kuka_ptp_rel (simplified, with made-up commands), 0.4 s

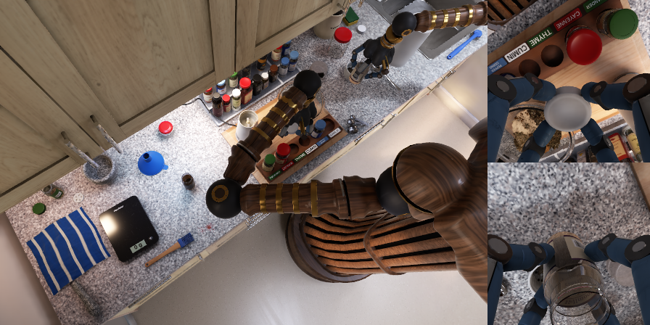R joints 71 79 -109 127 68 -72 49, 537 -275 139, 11 14 -98, 98 16 13, 53, tips 0 -35 178, 38 0 178, 0 37 178, -34 0 179. L joints 59 74 -94 136 76 -99 1, 477 195 230, 0 0 -100, -25 97 0, 49, tips 0 33 178, 34 0 178, 0 -36 178, -33 0 178. Torso joints 522. Base. Camera 167 689 1333, 25 -22 -94, -59 -81 3

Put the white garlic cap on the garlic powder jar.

R: PTP_REL {A1 -4.86, A2 -4.51, A3 -4.17, A4 3.47, A5 -7.89, A6 -1.71, A7 10.01}
R: GRIP(37.9)
L: PTP_REL {A1 -0.03, A2 0.06, A3 0.14, A4 0.02, A5 0.14, A6 -0.06, A7 0.04}
L: GRIP(34.5)
SET_torso({t1 -1.1})
